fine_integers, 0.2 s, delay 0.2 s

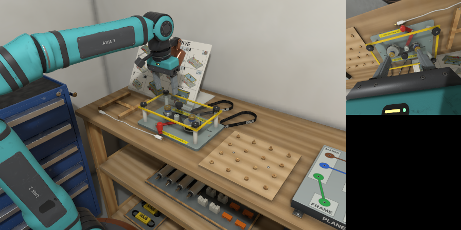R 473 -139 193, 11 -3 -99, 23 97 0, 70. Camera -297 -589 612, 75 42 -51, 46 -89 -5
47331,-13902,19253,3491,30108,-258,6980

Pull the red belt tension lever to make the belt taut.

49941,-15025,22309,3481,31227,-33,6922
